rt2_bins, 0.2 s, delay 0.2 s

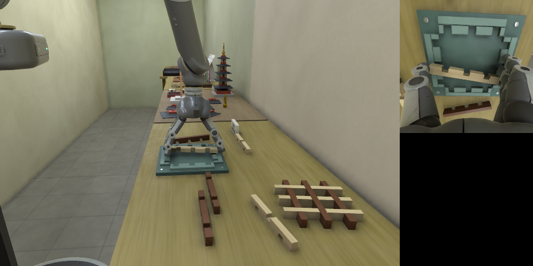R 566 7 44, -5 -10 -99, -95 32 2, 152, tips 0 -96 174, 30 87 179, 0 87 179, -30 95 176. Camera 275 -767 378, 36 88 -32, 93 -38 0

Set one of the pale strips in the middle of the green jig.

0 127 127 132 107 136 131 0 128 128 128 128 128 128 128 129 127 128 129 128
